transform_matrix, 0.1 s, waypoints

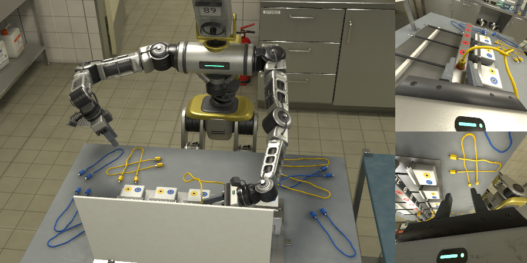R 400 -336 185, -13 41 -90, -93 -36 -3, 44. L 624 29 102, 9 -94 -34, -100 -9 0, 28. Base. Camera 1820 221 1240, -81 -14 -57, -15 99 -4
right matrix: 0.337 -0.932 -0.132 0.400 -0.836 -0.361 0.413 -0.336 -0.433 -0.029 -0.901 0.185; gripper: 0.044
left matrix: 0.030 -0.996 0.087 0.624 -0.335 -0.092 -0.938 0.029 0.942 -0.001 -0.337 0.102; gripper: 0.028
base: 0.000 0.000 0.000

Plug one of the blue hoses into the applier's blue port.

right matrix: 0.567 -0.804 -0.181 0.428 -0.738 -0.593 0.321 -0.358 -0.366 -0.048 -0.930 0.160; gripper: 0.031
left matrix: 0.024 -0.996 0.088 0.624 -0.342 -0.091 -0.935 0.038 0.939 -0.008 -0.343 0.105
base: -0.001 0.000 0.000
